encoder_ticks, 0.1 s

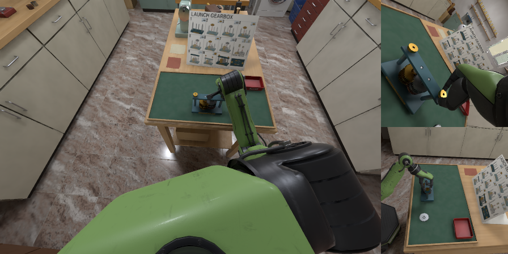R joints 13 21 124 -101 2, 485 -305 130, -4 -33 -94, 99 -11 -1, 8, tips 15 31 124, 15 64 125, 6 44 66, -10 41 58. Torso joints 685. Base. Camera 110 -19 639, 43 -13 -89, -29 -96 0
2192,2284,3455,898,2069,8,15,31,124,15,64,125,6,44,66,-10,41,58,685,0,0,2048

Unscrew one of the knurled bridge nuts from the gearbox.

2161,2267,3475,958,1790,0,16,42,120,17,53,121,6,44,65,-10,42,57,685,0,0,2048
